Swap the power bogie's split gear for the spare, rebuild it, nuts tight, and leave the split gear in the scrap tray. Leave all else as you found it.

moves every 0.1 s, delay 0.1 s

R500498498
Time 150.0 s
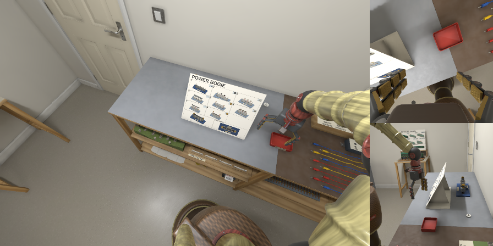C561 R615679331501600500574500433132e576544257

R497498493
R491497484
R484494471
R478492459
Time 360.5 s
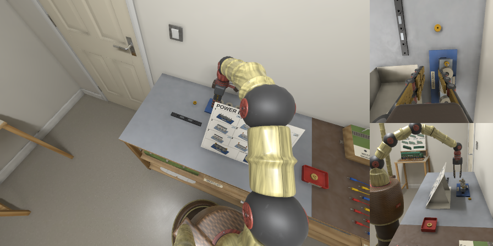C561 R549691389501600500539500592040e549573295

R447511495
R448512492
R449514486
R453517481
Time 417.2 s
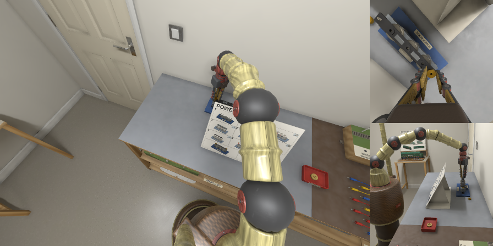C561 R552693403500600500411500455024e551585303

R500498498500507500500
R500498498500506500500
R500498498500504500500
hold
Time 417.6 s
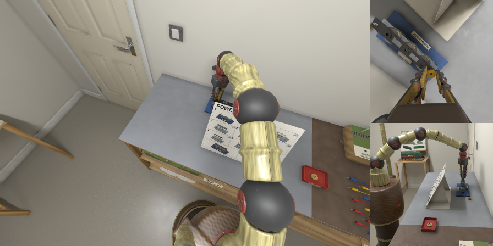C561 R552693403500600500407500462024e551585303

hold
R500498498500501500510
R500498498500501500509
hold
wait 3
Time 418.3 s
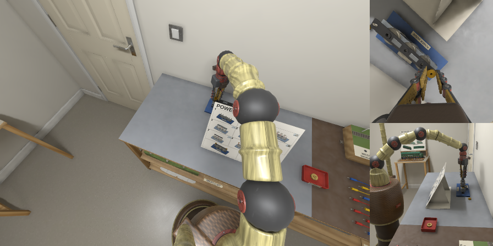C561 R552693403500600500407500463027e551585303

hold
hold
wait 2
R500489498
R502480497500498500507
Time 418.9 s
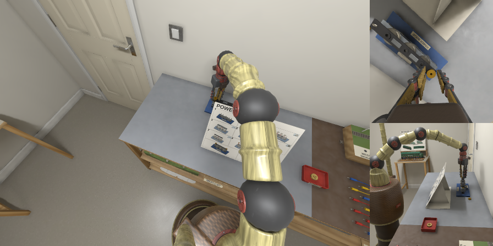C561 R552693403500600500407500464033e551585303

R512474495500486500500
R525478492500473500500
R538486490500463500500
R547495488500458500500
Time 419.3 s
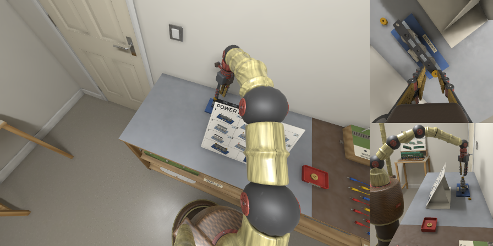C561 R559684401501600500419501441036e554580301

R550502487500456500500
R550504487500456500500
R549507486500456500500
R549506487500456500500
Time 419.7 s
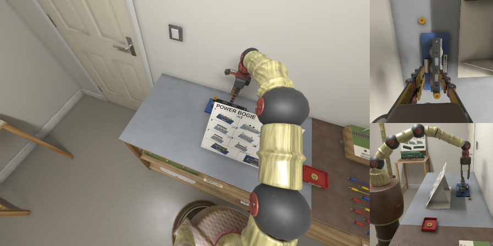C561 R580686397500600500470500405040e563578298

R549506487500457500500
R549507487500457500500
R549510487501456499500
R547513487501456499500
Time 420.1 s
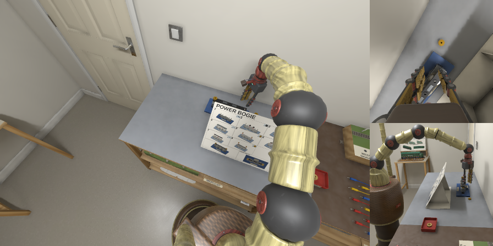C561 R598689393499600500525500403040e574580297

R544519487500456499500
R540525489500457499500
R531531491500460500500
R521531494501465500500
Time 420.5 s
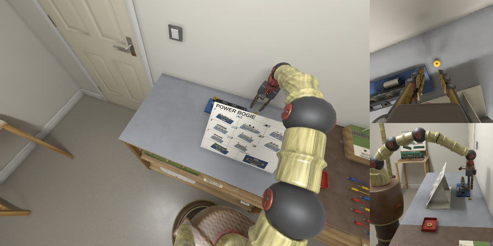C561 R618699388500600500582500442040e583585297

R510525496501474499500
R503516497501484499500
R500506498500492499500
hold
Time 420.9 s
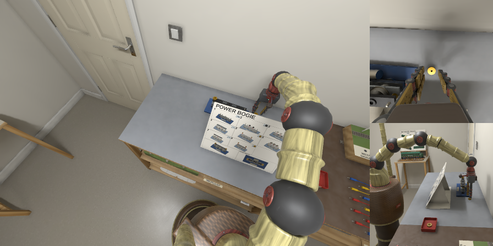C561 R622709387500600500596500473040e587592299

hold
R500498498
R500499498
R500504498
R500509498
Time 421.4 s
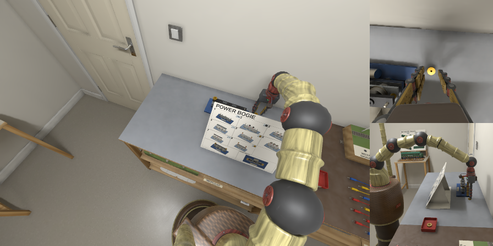C561 R622710387501600500596499474040e587592299

R500512498
R500511499501500500477
R500507499
R500502499
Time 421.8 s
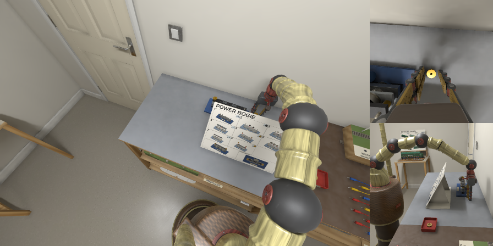C561 R622715387500600500596500473040e587595300

hold
R500498498
R500498498500500500480
hold
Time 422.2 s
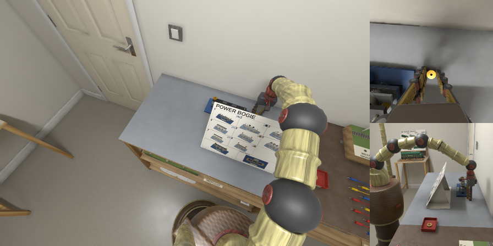C561 R622716387501600500596500473025e587596300

hold
hold
hold
hold
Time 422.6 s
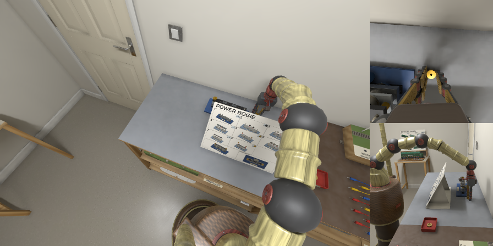C561 R622716387501600500596500473024e587596300

hold
R500494498
R499489498500496500500
R498480498500477500500
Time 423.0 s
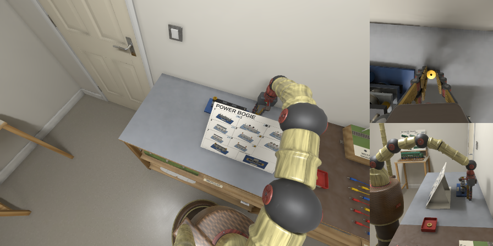C561 R622715387501600500597500474023e587596300

R495473498500456500500
R492470498500445500500
R488471497500443500500
R484474497500442500500
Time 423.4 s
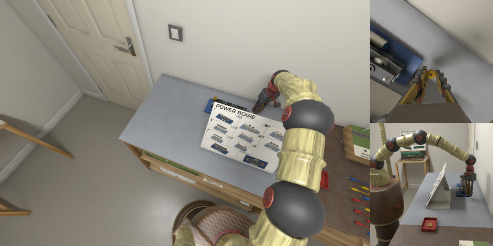C561 R620706387501600500597499526023e585589298

R481476497500442500500
R478478497500442500500
R477480496500443501500
R477481495500443501500
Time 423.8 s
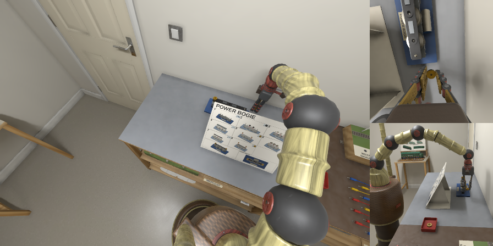C561 R611696386501600501536499593023e581581295

R476483495500442500500
R475484496500442500500
R474487496500444500500
R479493496500453500500
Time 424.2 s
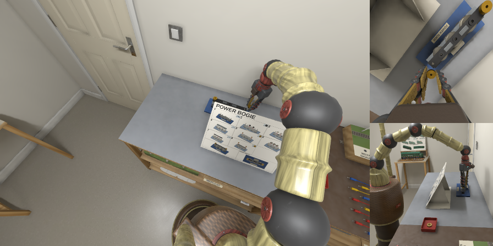C561 R601690385501600500455500589023e575575293

R486500496500464500500
R493502498500480501500
R498500499500493501500
hold
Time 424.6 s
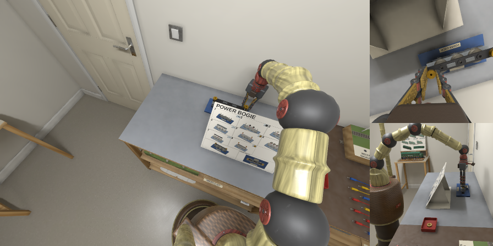C561 R596690384501600500422500562023e572573292

R501497498
hold
hold
R500500498
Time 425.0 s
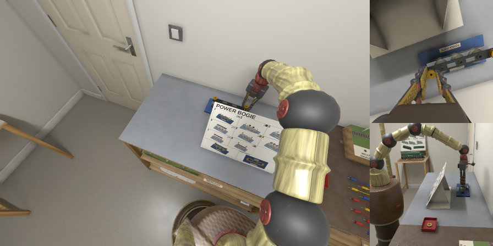C561 R596690384500600500421500562023e572573292

R500502498
R500505498
R500506498
hold
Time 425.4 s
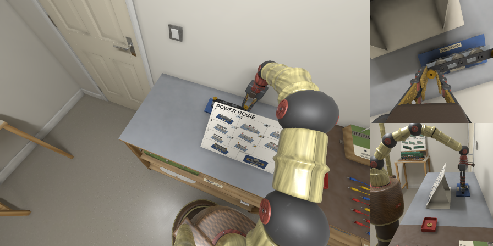C561 R596692384500600500421500562023e572574292

R500500498
hold
hold
R500499498500523500500
R500499498500546500500
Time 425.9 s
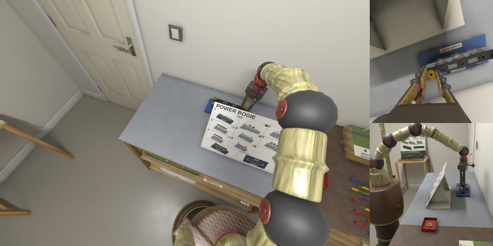C561 R596692384500600500421500562023e573574293

R500499498500557500500
R500499498500558500500
R500499498500558500500
R500499498499558500500
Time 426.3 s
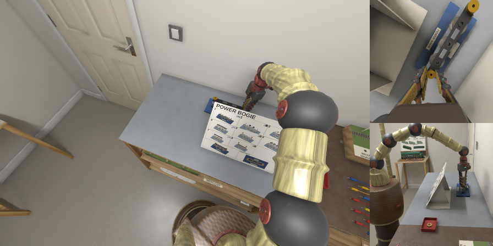C561 R596693384500600501494499600023e573574292

R500499497499558500500
R500499497500558500500
R500499497500558500500
R499499497499558500500
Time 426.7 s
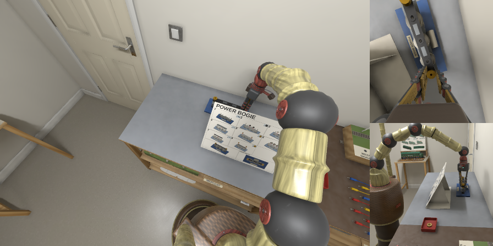C561 R596693384500600501570499571023e572574292

R499499497499558500500
R499499497500558500500
R499499497500558500500
R499499497500558501500
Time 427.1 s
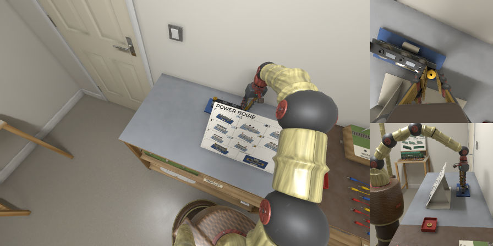C561 R596693384501600501600499495023e572574292

R499499497500558501500
R499499498500558501500
R499499498500558501500
R499499498500558501500
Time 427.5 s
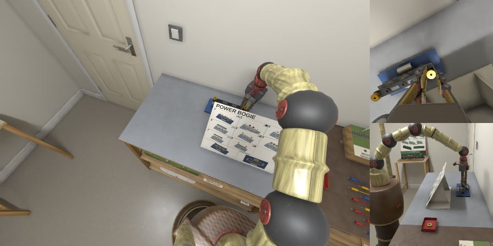C561 R596693384501600501563500422023e572574292

R499499498500558501500
R499499498500558501500
R499499498500558500500
R499499498500558500500
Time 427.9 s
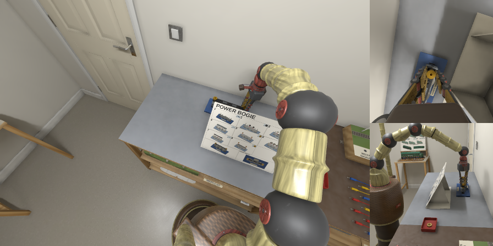C561 R596693384501600500484500401023e572574292

R499499499500558501500
R499499499500558501500
R499499499500558500500
R499499499500555500510
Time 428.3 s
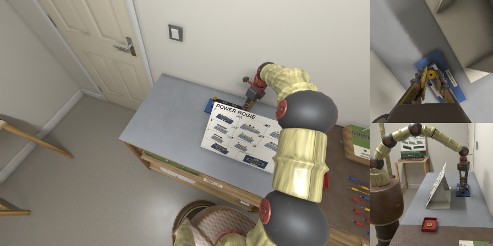C561 R596693384500600500422501438023e572574293

R499499499500536500500
R500499499500516500500
hold
hold
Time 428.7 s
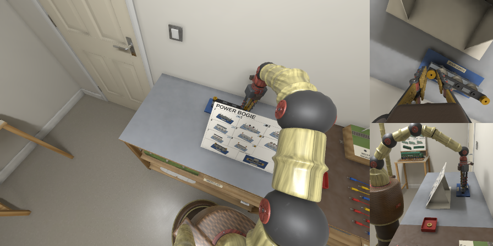C561 R596693384501600500401501487027e572575293

R500497498
hold
hold
hold
R500498499500477500500
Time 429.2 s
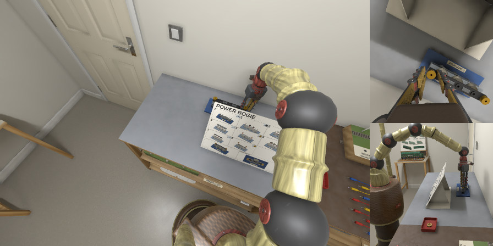C561 R596693384501600500401501488034e572575293

R500498499500454500500
R500497499500443500500
R500497498500442501500
R500498498500442501500
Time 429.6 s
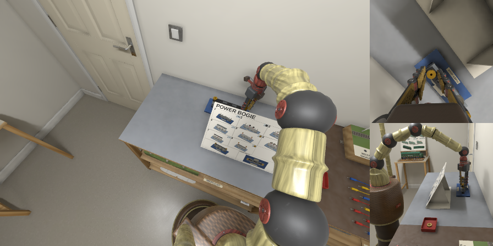C561 R596693384501600500421501439034e572575293

R500498498501442500500
R500498498501442500500
R500498498500442500500
R500498499500442500500
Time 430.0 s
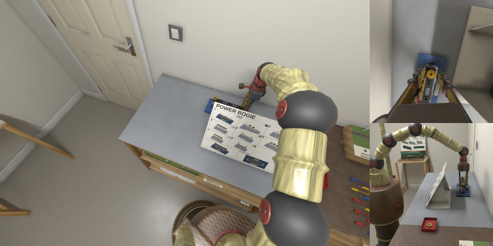C561 R596693384500600500482500402034e572574292

R500498499500442500500
R500498498500442500500
R500498498500442500500
R500497498501442500500
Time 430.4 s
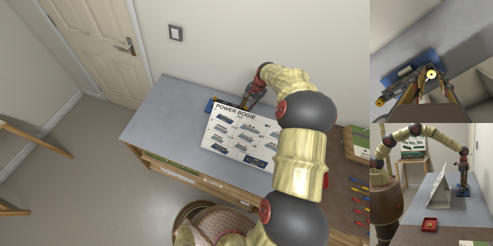C561 R596693384500600500570500428034e572575293

R500497499501442500500
R500498499500442500500
R500498499500442500500
R500498499500442500500
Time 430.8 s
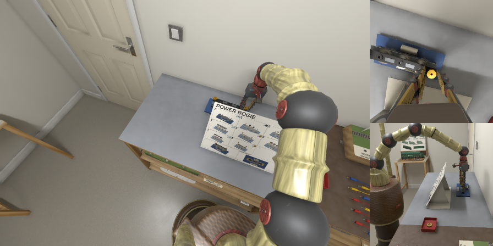C561 R596693384500600500600500504034e572575293

R500498498500442500500
R500498498500442500500
R500498498501442500500
R500498498501442500500
